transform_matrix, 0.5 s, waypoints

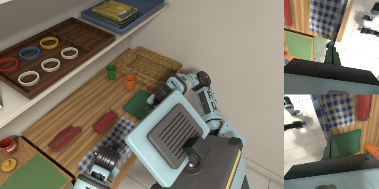R 432 -201 1014, 19 -1 -98, 98 0 19, 2. L 433 198 1014, 19 1 -98, -98 -1 -19, 2. Base. Camera 172 386 1867, 34 -58 -74, -82 -56 7
right matrix: -0.001 0.982 0.188 0.432 1.000 0.002 -0.006 -0.201 -0.006 0.188 -0.982 1.014; gripper: 0.002
left matrix: 0.010 -0.982 0.189 0.433 -1.000 -0.009 0.006 0.198 -0.004 -0.189 -0.982 1.014; gripper: 0.002
base: 0.000 0.000 0.000

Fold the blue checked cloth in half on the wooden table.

right matrix: -0.001 0.991 0.132 0.422 1.000 0.001 -0.002 -0.199 -0.002 0.132 -0.991 1.001; gripper: 0.000
left matrix: 0.001 -0.993 0.122 0.423 -1.000 -0.001 0.001 0.198 0.000 -0.122 -0.993 1.002; gripper: 0.001
